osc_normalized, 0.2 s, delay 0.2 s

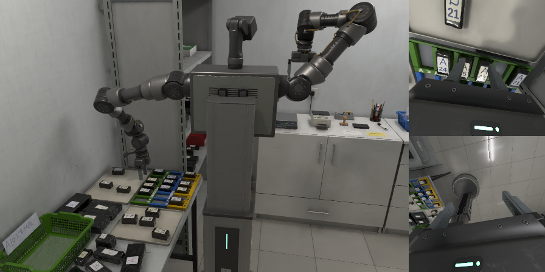R 339 -307 1388, 0 0 -100, 0 -100 0, 110. L 227 513 832, 0 0 -100, 100 -3 0, 52. Base. Camera -1336 -98 1729, 91 15 -37, 16 -99 -1

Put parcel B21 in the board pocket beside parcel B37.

[0.000, 0.000, 0.000, 0.000, 0.000, 0.000, -1.00, -0.132, 0.194, -0.028, 0.001, 0.002, 0.015, 0.05, 0.000, 0.000, 0.000]
